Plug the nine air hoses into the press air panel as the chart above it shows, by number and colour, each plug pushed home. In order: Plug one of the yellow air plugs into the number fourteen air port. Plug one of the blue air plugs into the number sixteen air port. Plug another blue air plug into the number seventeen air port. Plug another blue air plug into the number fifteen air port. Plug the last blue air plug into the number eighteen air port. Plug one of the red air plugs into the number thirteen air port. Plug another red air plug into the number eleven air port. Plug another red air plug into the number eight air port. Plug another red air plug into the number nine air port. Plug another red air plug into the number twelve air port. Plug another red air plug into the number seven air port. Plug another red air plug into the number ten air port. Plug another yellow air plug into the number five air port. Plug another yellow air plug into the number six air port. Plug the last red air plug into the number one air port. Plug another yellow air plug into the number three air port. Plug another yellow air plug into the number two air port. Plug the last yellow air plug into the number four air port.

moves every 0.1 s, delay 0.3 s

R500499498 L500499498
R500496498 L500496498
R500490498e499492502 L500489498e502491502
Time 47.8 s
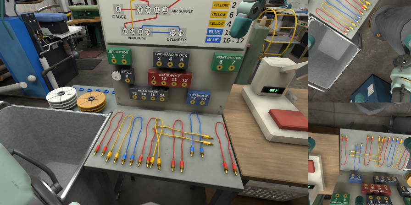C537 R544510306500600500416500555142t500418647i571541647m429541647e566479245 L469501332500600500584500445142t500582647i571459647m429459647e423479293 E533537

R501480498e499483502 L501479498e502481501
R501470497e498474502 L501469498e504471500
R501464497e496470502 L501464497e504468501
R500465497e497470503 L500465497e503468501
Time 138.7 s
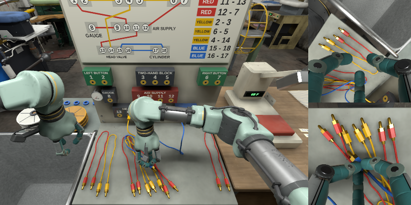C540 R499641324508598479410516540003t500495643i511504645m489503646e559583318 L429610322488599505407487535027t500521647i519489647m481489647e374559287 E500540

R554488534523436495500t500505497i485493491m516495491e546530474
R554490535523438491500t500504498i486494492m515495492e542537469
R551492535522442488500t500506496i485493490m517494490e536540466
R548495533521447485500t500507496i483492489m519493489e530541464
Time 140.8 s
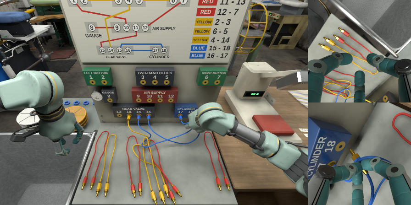C540 R547636369500580560500560420001t500497642i510505645m488502646e604600294 L429609322488599505407487535027t500521647i519489647m481489647e374559287 E500540

R500498512
R500498514
R500497515
R501497515
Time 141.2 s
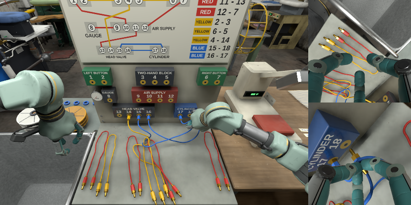C540 R547636371488579560516562423001t500497642i510505645m488502646e608598292 L428609322488599505407487535027t500521647i519489647m481489647e374559288 E500540

R501497513
R502498510
hold
hold
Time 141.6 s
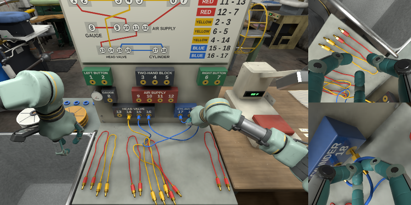C540 R546636375487579560518561423001t500498642i510506645m488503646e607597294 L429609322488599505407487535027t500521647i519489647m481489647e374560288 E500540

hold
hold
R502498503507503500500t500512492i474483479m530486478
R503498502514505500500t500516488i469480472m534484471
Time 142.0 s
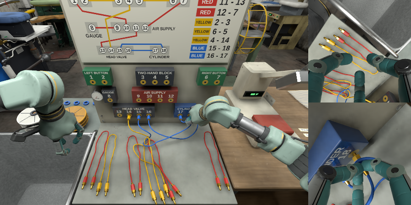C540 R547636378487579560518561423001t500499642i509507645m488503646e606597296 L429609323488599505407487535027t500521647i519489647m481489647e374560288 E500540

R503499501521508500500t500516488m535483471
R502498501526510500500i469479472m536483470
R502497502526510500500
R502496505524510501500
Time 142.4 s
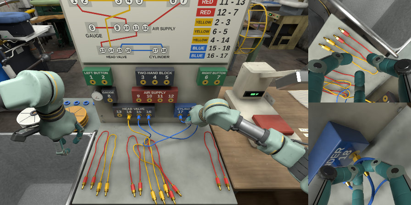C540 R547636378488575565516566427001t500501640i508508645m487503646e606598294 L429609323488599505407487535027t500521647i519489647m481489647e374560288 E500540

R502495509
R503494513
R503494515504502500500
R503494516501500500500t500512491i469478471m537483468
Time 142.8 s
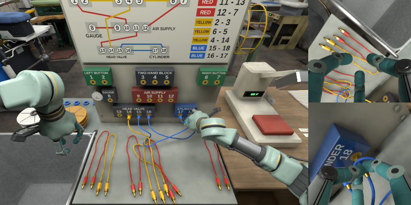C540 R547636378495558581510581443002t500503639i508509645m487503647e606607288 L429609323488599505407487535027t500521647i519489647m481489647e374560289 E500540

R503494515500500500500
R503495512499500500500
hold
R503495510
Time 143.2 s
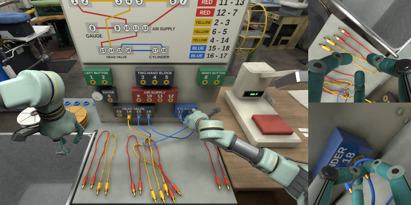C540 R547636380495555583509583445004t500504638i508510645m487503647e605609288 L429609323488599505407487534027t500521647i519489647m481489647e374560289 E500540

hold
hold
R501497502i469478472m536483469 L508498499498490499500
R500499496t500502497i477482481m528488478 L516498497497479498500
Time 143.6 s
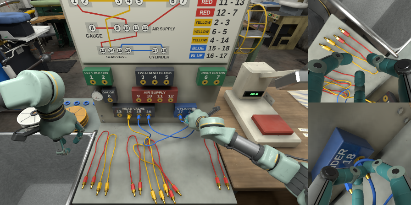C540 R547635381494558581510582443005t500505638i508510645m487503647e605607289 L429609323488599505407487535027t500521647i519489647m481489647e374560289 E500540

R500499495t500487505i494493495m510498493 L527498496495464496500
Rt500477508i508501501m496506499 L535499493494453496500
R500496493t500478507i511503501m493508500 L541503491492445496500e524490526
R500495488t500486504i512504502m493509501e500505495 L544509489491440498500
R501491477500501501500i511503502m492508501 L546517490489438499500
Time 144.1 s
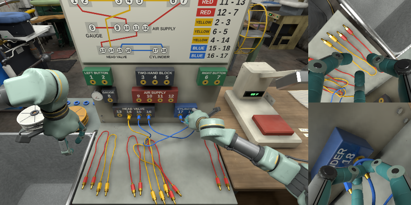C540 R547636379495557582510582444001t500501639i509508645m487502646e605608288 L432609322489599501402489519027t500521647i519489647m481489647e376558291 E500540

R502486467498503502500i509503502m492506502 L546525491488438502500
R507476454493507507500i507502502m493504502 L545533493487439504500
R512468445487513511500i501500501m498500501 L544539494486441506500
R519462439481519516500i498499500m502498500 L542545494486443507500
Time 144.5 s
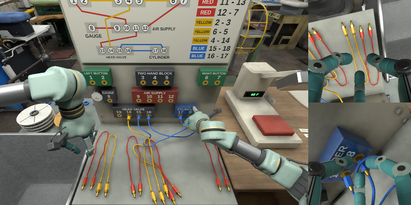C540 R547635376496556583509583445024t500479646i518511646m484511645e606609285 L445612319496599487408491462027t500521647i519489647m481489647e383555298 E500540

R522460437477523519500i497498500m503497500 L541550495485446509500
R525461439475528520500i497499499 L539553495485449510500
R527463442474531519500e522449518 L537556496485452511500e534537517
R528466444472535518500 L535556496486455511500
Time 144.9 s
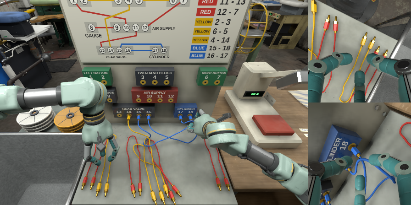C540 R549627361498564577495577436032t500479647i522512647m479513647e609609282 L459623317503596472449478417027t500521647i519489647m481489647e392558306 E500540

R532468446470541516500i499500500 L530552496487461511500
R535472448468547515500 L524543497489469509500
R536478452468551512500 L515528497493481506500
R535483460470550508500 L507513498497490503500
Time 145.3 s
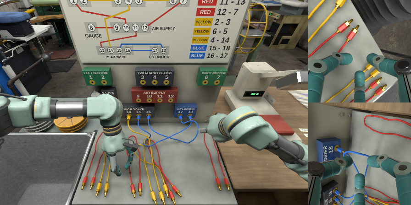C540 R557617343503582558460554426028t500479647i519511646m481511647e615597286 L471640315510591460500460408027t500521647i519489647m481489647e402568311 E500540

R529489469474543505500
R521493479480533502500
R512496488488521501500
L499499499
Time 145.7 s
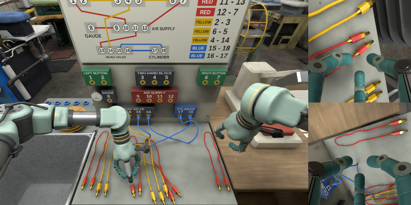C540 R568611328510596526421524443027t500479647i519511647m481511647e624572287 L477651315514588455528453416027t500521647i519489647m481489647e408575313 E500540

hold
hold
hold
hold
